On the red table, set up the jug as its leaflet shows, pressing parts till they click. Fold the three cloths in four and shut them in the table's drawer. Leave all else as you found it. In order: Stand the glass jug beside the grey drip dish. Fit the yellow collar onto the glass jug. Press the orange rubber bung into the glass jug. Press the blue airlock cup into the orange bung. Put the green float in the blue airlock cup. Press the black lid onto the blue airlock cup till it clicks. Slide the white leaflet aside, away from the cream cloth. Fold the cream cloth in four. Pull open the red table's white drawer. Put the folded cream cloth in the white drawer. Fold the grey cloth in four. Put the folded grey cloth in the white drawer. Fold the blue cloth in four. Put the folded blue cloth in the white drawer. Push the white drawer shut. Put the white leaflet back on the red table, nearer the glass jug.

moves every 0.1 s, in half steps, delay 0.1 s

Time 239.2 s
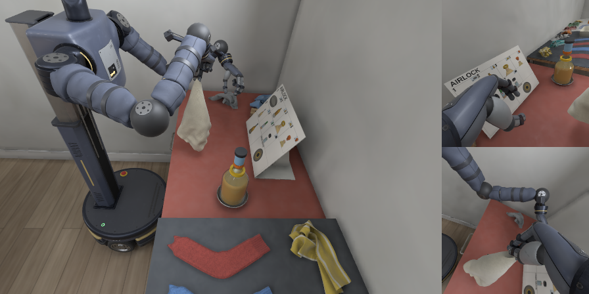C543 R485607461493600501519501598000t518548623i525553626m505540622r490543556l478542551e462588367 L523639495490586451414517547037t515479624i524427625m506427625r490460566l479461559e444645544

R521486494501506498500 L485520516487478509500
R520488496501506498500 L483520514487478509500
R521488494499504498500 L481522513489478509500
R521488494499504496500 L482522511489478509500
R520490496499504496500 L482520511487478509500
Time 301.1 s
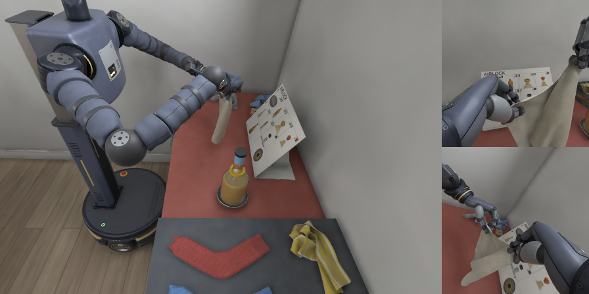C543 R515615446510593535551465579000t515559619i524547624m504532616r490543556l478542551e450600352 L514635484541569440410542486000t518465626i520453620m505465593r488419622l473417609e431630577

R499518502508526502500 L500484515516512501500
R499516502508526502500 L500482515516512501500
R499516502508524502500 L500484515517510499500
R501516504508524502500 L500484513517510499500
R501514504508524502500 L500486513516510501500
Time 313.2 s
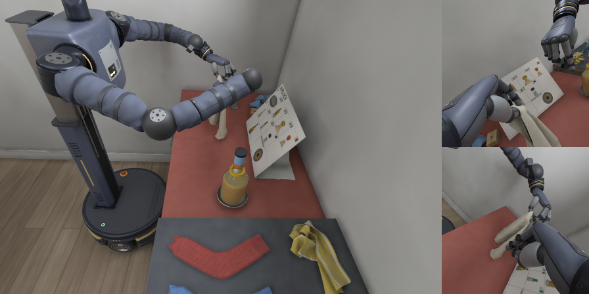C543 R516626448494598517470482594000t516551620i529551626m504544620r490541561l479540555e466599376 L514626493530587462412541525000t518465626i520453620m505465593r488419622l473417609e436607586

hold
Ri500499500m499506503
hold
hold
hold
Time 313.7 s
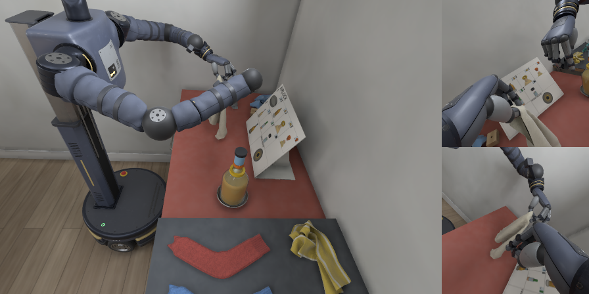C543 R516626448494598517470482594000t516551620i528551626m504544620r490541561l479540555e466599376 L514626493530587462412541525000t518465626i520453620m505465593r488419622l473417609e436607586

hold
Ri499500500
hold
Ri499499500
Rt497495502i501499500
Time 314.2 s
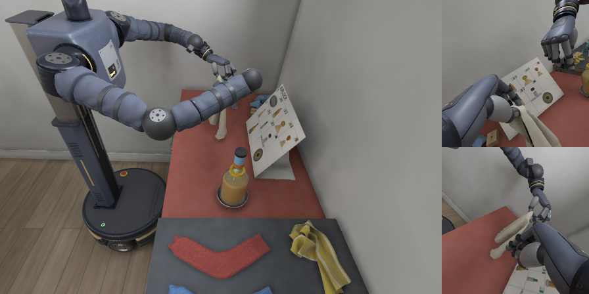C543 R516626448494598517470482594000t516550620i528551626m504545620r490541561l479540555e466599376 L514626493530587462412541525000t518465626i520453620m505465593r488419622l473417609e436607586

Rt497493502i501504501
Rt496481505i502517503m499514505r500497507l501499501
Rt494458507i501537503m499535508r499500532l503495516
Rt495446503i497545498m496549504r497530557l500509543
Rt501457498i494535496m499543500r495558552l494544550
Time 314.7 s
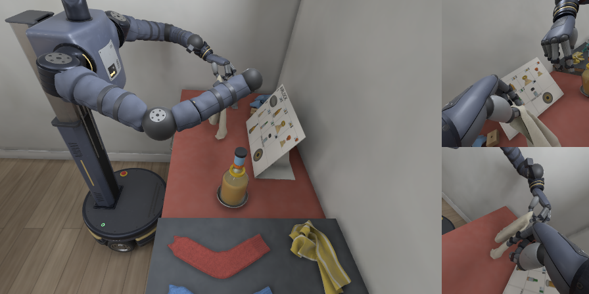C543 R516626448494598517470482594018t512532625i530569629m503561626r490537572l480537559e466599376 L514626493530587462412541525000t518465626i520453620m505465593r488419622l473417609e436607586

Rt503473495i495519496r498563525l491564529
Rt502488497i496508498m502513498r500538503l494553503
Rt501496499r501516498l498526493
Ri498501500m501503499r501505499l500509496
R500496500t501500500e501490498 L500496500
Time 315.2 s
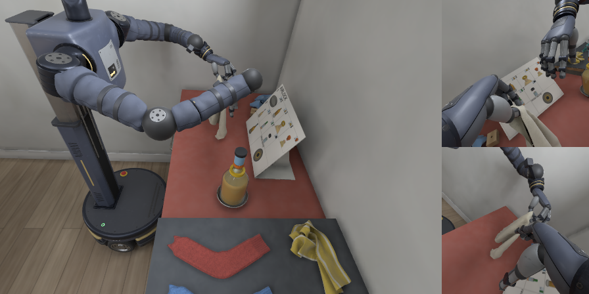C543 R516626448494598517470482594096t513486622i523605625m503606626r487605622l472601604e466599376 L514626493530587462412541525000t518465626i520453620m505465593r488419622l473417609e436607586

R500486500t501500500l500502499e501478498 L500484500e502478501
R499470498t501500500i499501500e501466498 L500468500e502464501
R498454499t501501500m501500500e500458500 L498454499e500456500
R498444499i499500500e502452501 L498446499e502452501
R498452499e502456501 L500450500e502456501
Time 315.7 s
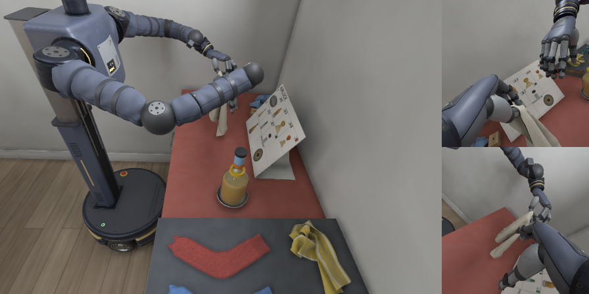C543 R516619448494598517470482594096t514487623i522606624m503607625r488606622l472605602e466592376 L514619493530587462412541525000t518465626i520453620m505465593r488419622l473417609e436600586

R500462500e500462500 L499460502e500462500
R500464500e500464500 L500464500e500464500
R500464500e500464500 L500466500e500464500
R500464500e500464500 L500464500e500464500
R500466500e500464500 L498466499e500464500
